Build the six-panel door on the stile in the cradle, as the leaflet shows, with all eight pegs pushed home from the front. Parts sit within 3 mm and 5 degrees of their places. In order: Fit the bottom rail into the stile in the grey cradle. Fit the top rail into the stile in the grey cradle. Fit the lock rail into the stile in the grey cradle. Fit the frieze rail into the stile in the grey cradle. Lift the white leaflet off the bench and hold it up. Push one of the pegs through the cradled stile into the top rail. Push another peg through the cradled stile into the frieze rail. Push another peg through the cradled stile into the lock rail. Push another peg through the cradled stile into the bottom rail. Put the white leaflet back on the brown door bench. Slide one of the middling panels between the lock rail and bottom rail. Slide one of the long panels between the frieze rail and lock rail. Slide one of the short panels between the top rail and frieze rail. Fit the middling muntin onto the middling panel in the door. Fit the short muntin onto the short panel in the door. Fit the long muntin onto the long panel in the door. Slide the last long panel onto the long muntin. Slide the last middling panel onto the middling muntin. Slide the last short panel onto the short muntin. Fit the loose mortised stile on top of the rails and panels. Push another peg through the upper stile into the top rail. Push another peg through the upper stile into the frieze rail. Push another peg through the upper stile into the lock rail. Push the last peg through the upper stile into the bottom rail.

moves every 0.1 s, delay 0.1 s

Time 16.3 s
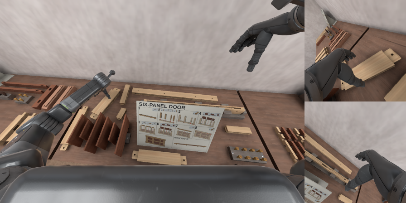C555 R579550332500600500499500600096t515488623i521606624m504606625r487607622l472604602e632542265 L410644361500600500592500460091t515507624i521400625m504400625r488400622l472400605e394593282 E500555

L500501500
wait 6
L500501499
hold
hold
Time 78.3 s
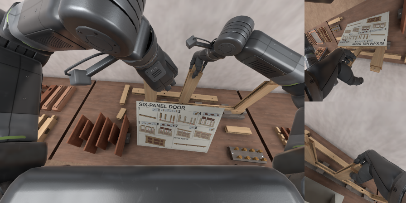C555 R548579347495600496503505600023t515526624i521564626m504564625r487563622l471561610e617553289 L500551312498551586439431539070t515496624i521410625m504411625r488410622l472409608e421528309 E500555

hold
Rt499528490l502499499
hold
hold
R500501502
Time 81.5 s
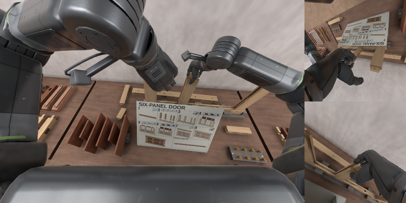C555 R548590347495600498505502600023t515526624i522564626m504564625r487564622l472561609e618558288 L500551312498551586439431539070t515496624i521410625m504411625r488410622l472409608e421528309 E500555

Rt499514496i499492498m501495498r500498500
Rt501500500i500499500m500499500r500499500l500499500
Rt500499500i500501500m500501500r500501500l500501500
Rt500499500i500502500m500502500r500502500l500502500
Rt499499500i500503500m500503500r500503500l500504500
Rt500498500i500503500m500503500r500503500l500504500
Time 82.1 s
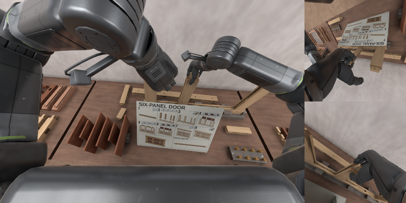C555 R548590347495600498505502600027t515524624i522565626m504565625r487565622l472562609e618558288 L500551312498551586439431539070t515496624i521410625m504411625r488410622l472409608e421528309 E500555

Rt500494500i500508500m500508500r500509500l501511500
Rt500495500l500512500
Rt500497500l501509500
Rm500502500
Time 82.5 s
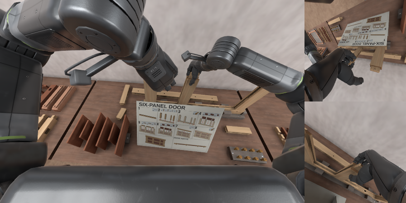C555 R548590347495600498505503600040t515519624i521574626m504573625r487574622l472575609e618558288 L500551312498551586439431539070t515496624i521410625m504411625r488410622l472409608e421528309 E500555

Rt500501500
hold
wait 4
R500489499 L506520495495502501500t500495500i500505500m500505500r500505500l500507501
R500477499 L513539491489503503500r500509500
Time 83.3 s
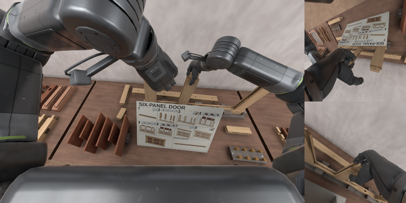C555 R548590347495600498505503600040t515519624i521574626m504574625r487575622l473577609e618558288 L500551312498551586439431540069t515495624i521411625m504411625r488410622l472409608e421528309 E500555

R499465500 L517550489485505504500t500495500i500505500m500505500r500504500l500506500
R500461501 L518549490484505504500t500496500i500505500m500505500r500505500
R505455503499500499500e496477506 L516547491483506504500t500496500l500501500
R509456505 L514541492484506504500t500493500i500504500
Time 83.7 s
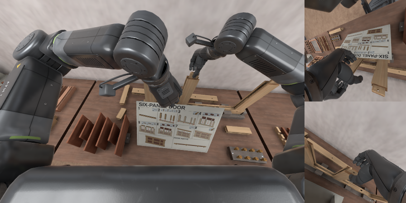C555 R548575347495600498505503600040t515519624i521574626m504574625r487575622l473577609e617553290 L508572308500568573446438557056t515489624i521418625m504418626r488418622l473417609e427538313 E500555

R507470504 L509526495489504502500t500499500i500501500
R503490501 Lt499500500
R500499499 Lt500501500
hold
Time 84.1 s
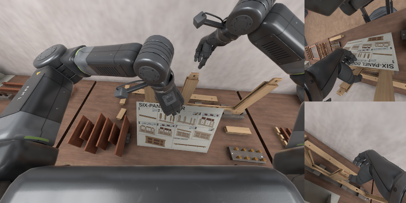C555 R551566349496600497505503600040t515519624i521574626m504574625r487575622l473577609e616547291 L511582306501577564450445567052t515486624i521420625m504420626r488419622l473417609e430547314 E500555

hold
hold
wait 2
B499496499
B496488496
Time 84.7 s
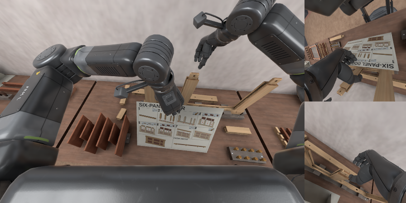C555 R551566349496600497505503600040t515519624i521574626m504574625r487575622l473577609e616548291 L511582306501577564450445567052t515486624i521420625m504420626r488419622l473417609e430547314 E500555

B493479493
B491470491
B489463489
B486456486
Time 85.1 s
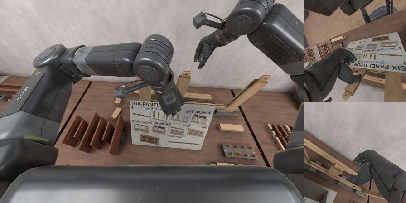C555 R551566349497600497505503600040t515519624i521574626m504574625r487575622l473577609e614548292 L511582306501577564450445567052t515486624i521420625m504420626r488419622l473417609e428547314 E500555

B484452484
B483448483
B481443482
B480440481
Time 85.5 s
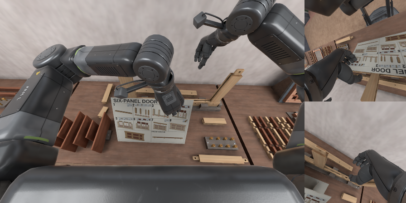C555 R551566349496600497505503600040t515519624i521574626m504574625r487575622l473577609e613548292 L511582306501577564450445567052t515486624i521420625m504420626r488419622l473417609e426547315 E500555

B480440481
B481441481
B481442481
L498501499 B482444482
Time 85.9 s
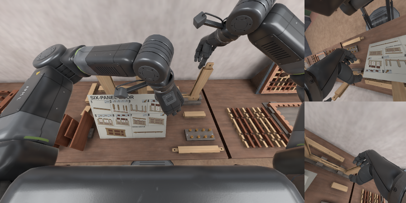C555 R551566349496600497505503600040t515519624i521574626m504574625r487575622l473577609e612548292 L511582306501577564450445567052t515486624i521420625m504420626r488419622l473417609e426547315 E500555

B483449483
B485454485
B487460487
B490467490
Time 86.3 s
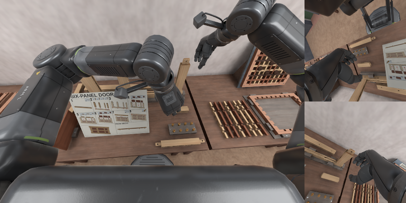C555 R551566349496600497505503600040t515519624i521574626m504574625r487575622l473577609e615548291 L511582306501577564450445567052t515486624i521420625m504420626r488419622l473417609e429547314 E500555

B492475492
B495483495
B497492497
hold
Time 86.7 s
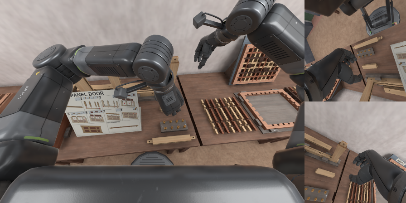C555 R551566349496600497505503600040t515519624i521574626m504574625r487575622l473577609e614548291 L510582306501577564450445567052t515486624i521420625m504420626r488419622l473417609e428547315 E500555

hold
hold
hold
hold
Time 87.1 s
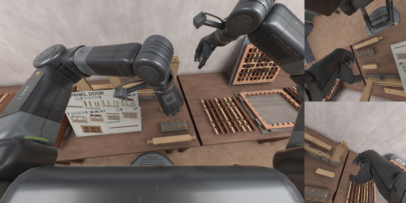C555 R551566349496600497505503600040t515519624i521574626m504574625r487575622l473577609e616548291 L511582306501577564450445567052t515486624i521420625m504420626r488419622l473417609e430547314 E500555

hold
hold
R518492499499499499500 L505516496493503501500
R538486498498499499500 L511532493486506503500
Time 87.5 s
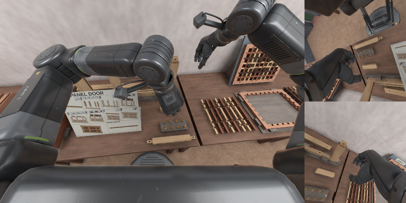C555 R552566349496600497505504600040t515519624i521574626m504574625r487575622l473577609e616548291 L511582306501577563450445567052t515486624i521420625m504420626r488419622l473417609e430547314 E500555

R550487488499499499500 L515541492483507504500
R547493477500498499500 L514540491483507504500
R543496466501498498500 L514541489483508503500
R538497461502498498500 L513540488484509503500
